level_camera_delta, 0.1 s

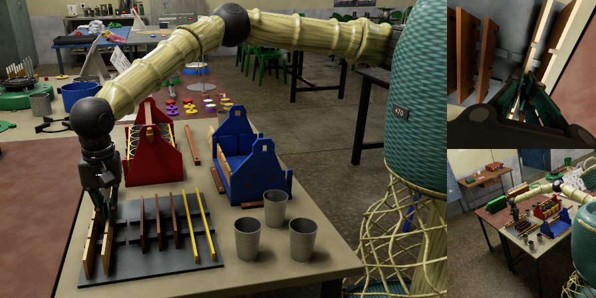R -266 472 702, 0 100 1, -98 0 -20, 5. Base. Camera 1337, -1 41 91, 100 1 0

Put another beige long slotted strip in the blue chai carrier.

R502463502500500500495 B500500500
